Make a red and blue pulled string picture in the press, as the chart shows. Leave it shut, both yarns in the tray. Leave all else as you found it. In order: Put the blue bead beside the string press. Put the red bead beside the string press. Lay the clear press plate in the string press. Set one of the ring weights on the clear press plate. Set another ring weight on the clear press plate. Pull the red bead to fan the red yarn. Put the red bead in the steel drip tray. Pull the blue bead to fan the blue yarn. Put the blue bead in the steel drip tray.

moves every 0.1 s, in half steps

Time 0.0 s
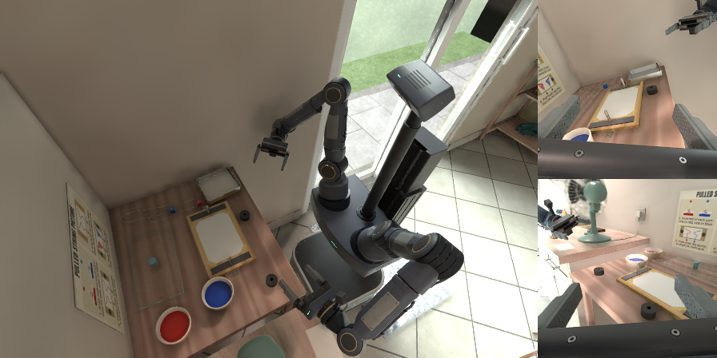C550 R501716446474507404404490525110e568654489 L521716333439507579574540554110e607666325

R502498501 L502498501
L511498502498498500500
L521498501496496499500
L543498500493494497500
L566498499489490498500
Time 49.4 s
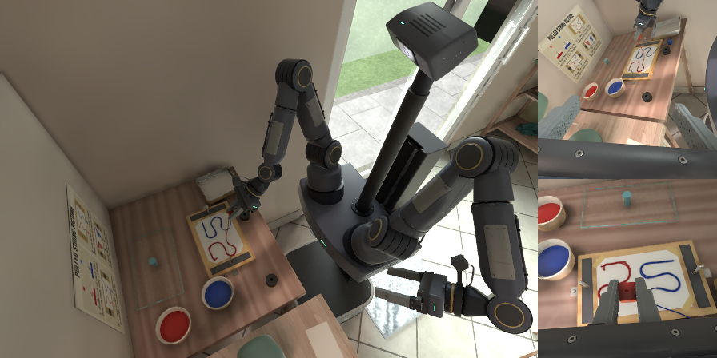C550 R467720387438574473460500592019e519614447 L570671311420544542560551562110e619610356

R536556487501504498500
R535554483
R538556487500504498500
R536556496500504498500
R535556508
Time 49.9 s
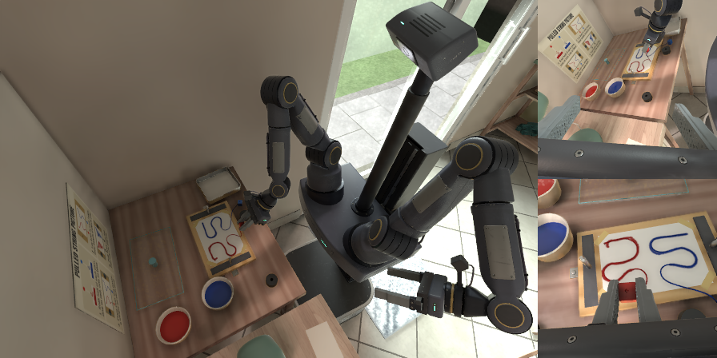C550 R476735384438575476463500593019e508621434 L570671311420544542560551562110e619610356

R536556520501502498500e461536456
R535556527501502498500
R531556528501504498500
R530558530
R527556528
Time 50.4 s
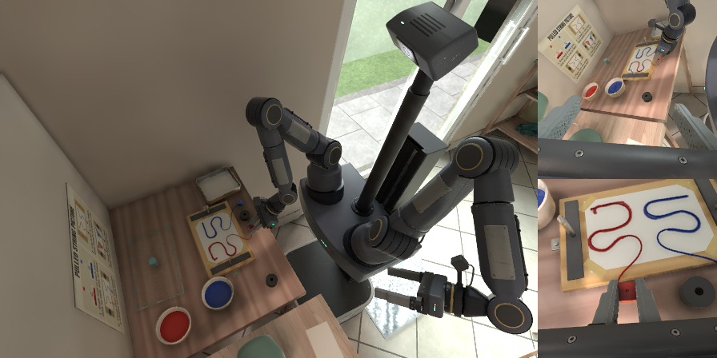C550 R484750390439576478466500594019e496633424 L570671311420544542560551562110e619610356

R522550524e450568479
R514542515e452566495
R506530507e461552507
R503518503500500500519e473534508
R502508501
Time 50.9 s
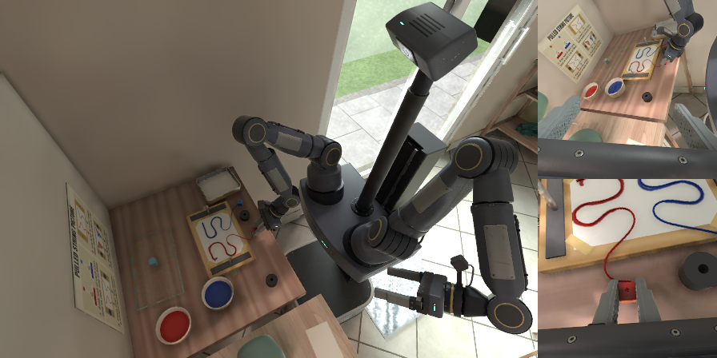C550 R487759393439576478466500594019e486648422 L570671311420544542560551562110e619610356

hold
hold
hold
hold
hold
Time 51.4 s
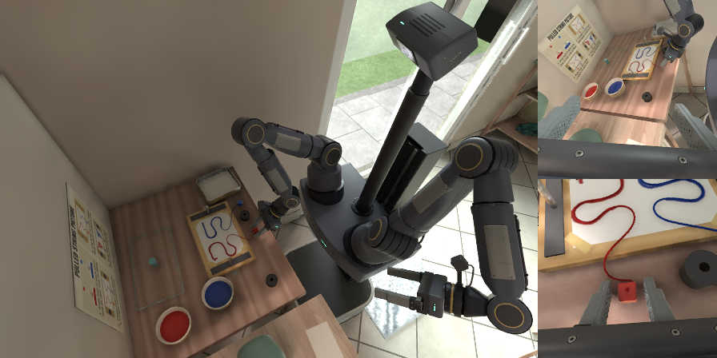C550 R487760393439576478466500594038e485648422 L570671311420544542560551562110e619610356

hold
R500486500
R500470500
R500442502
R500420502
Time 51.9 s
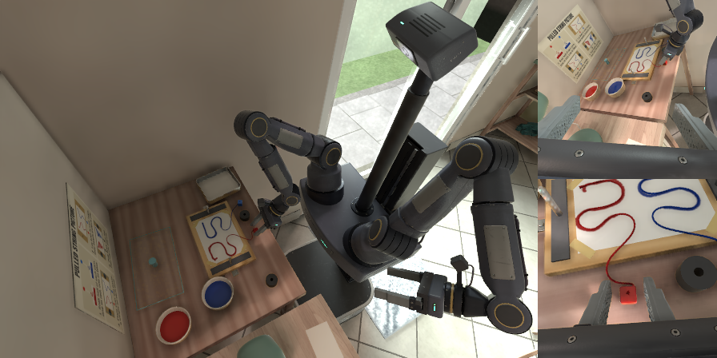C550 R487754393439576478466500594038e489641425 L570671311420544542560551562110e619610356

R487402497500502500500
R471404490500502500518
R441430477499504502500
R414462467499506502500
R394490461499508502500
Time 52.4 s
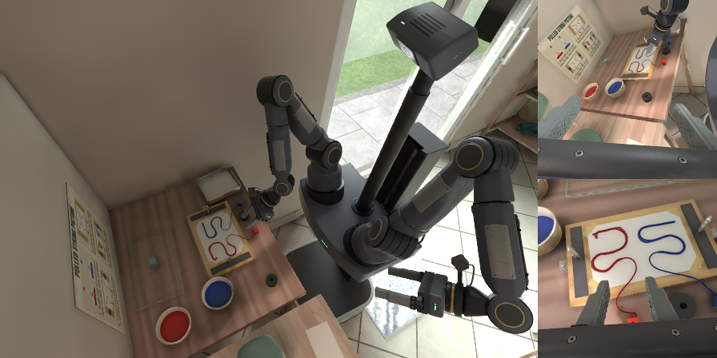C550 R476735389438576479468500595049e505623439 L570671311420544542560551562110e619610356

R390502462499508502500
R392508462499508504500
R392506462499508504500
R392506462499508504500
R395508463499508504500
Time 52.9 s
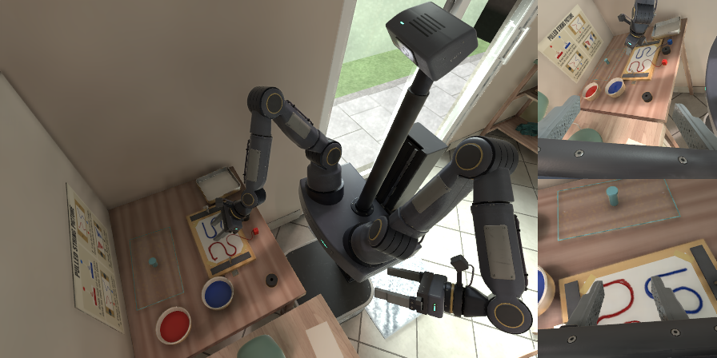C550 R448736379435574483475500597056e498629433 L570671311420544542560551562110e619610356

R394508461499508504500
R394508461499508504500
R392508462499508504500
R393508464499508504500
R394506461499508504500
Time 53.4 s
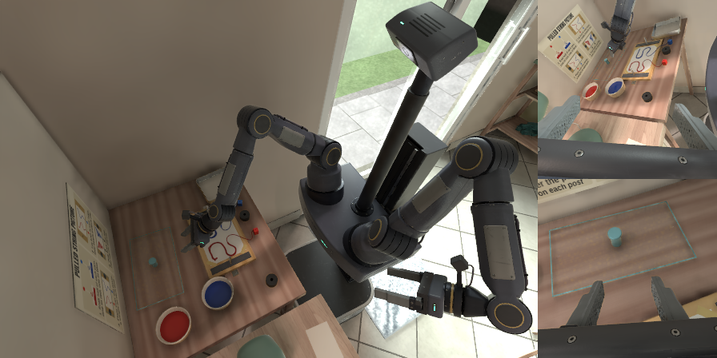C550 R420738368432572488482500598056e489641423 L570671311420544542560551562110e619610356

R397506463499508504500
R403508465499506504500
R415508471499506504500
R435506478
R462502486
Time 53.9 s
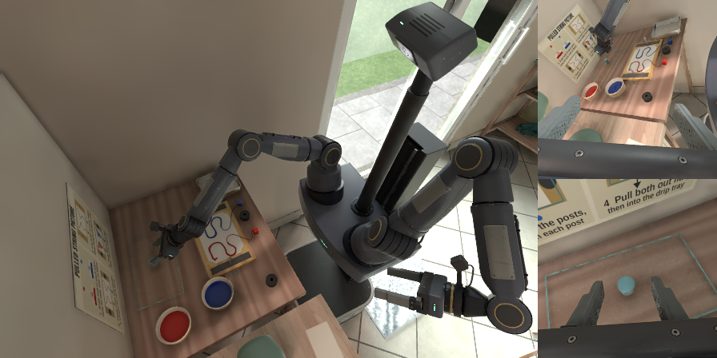C550 R397740360429570491488500599056e482658416 L570671311420544542560551562110e619610356

R485500495500502502500
R496500499
R502500500
hold
R502500501
